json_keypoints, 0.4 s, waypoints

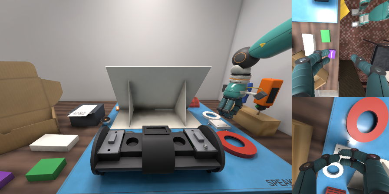R 511 -422 867, -1 0 -100, -21 98 1, 0, tips 0 -10 129, 12 8 131, -12 6 129. L 359 260 985, 0 0 -100, -99 15 0, 53, tips 0 36 146, 12 -35 146, -12 -34 147. Base. Head -9 19. Camera 200 -15 1084, 93 -15 -32, -16 -99 0
{"right": {"points": [512.9, -422.1, 987.2, 513.6, -431.4, 867.2, 509.3, -411.9, 867.3], "thumb": [0.0, -9.8, 129.2], "index": [11.5, 8.0, 130.9], "middle": [-11.5, 5.8, 129.4]}, "left": {"points": [359.8, 259.6, 1104.7, 323.1, 265.5, 984.9, 395.3, 254.2, 984.6], "thumb": [0.0, 35.6, 145.5], "index": [11.5, -34.6, 146.3], "middle": [-11.5, -34.4, 146.8]}, "base": [0.0, 0.0, 0.000], "head": [-0.164, 0.329]}

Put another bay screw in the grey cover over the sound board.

{"right": {"points": [453.6, -389.3, 1054.2, 450.7, -402.0, 934.5, 446.3, -382.5, 934.2], "thumb": [0.0, -7.8, 128.2], "index": [11.5, 5.0, 129.6], "middle": [-11.5, 5.7, 129.5]}, "left": {"points": [359.6, 259.6, 1104.6, 322.9, 265.5, 984.7, 395.3, 254.2, 984.4], "thumb": [0.0, 35.3, 145.6], "index": [11.5, -34.0, 146.4], "middle": [-11.5, -34.3, 146.8]}}
